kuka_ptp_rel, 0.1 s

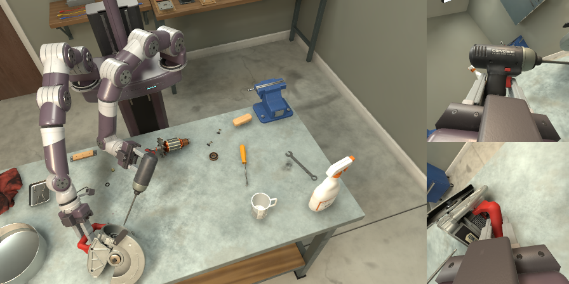R joints 14 49 49 35 48 19 -30, 674 -284 967, 59 10 -80, -33 -87 -36, 22. L joints -49 63 23 69 84 -92 -74, 535 -23 1090, 81 58 7, 42 -50 -76, 51. Torso joints 838. Base. Camera 1210 42 2007, -60 16 -78, 30 95 -3

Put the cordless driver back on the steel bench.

R: PTP_REL {A1 0.00, A2 0.05, A3 -0.06, A4 0.00, A5 -0.03, A6 0.01, A7 0.03}
R: GRIP(0.1)
L: PTP_REL {A1 0.80, A2 -3.16, A3 0.94, A4 3.00, A5 -0.82, A6 1.70, A7 0.71}
L: GRIP(42.1)
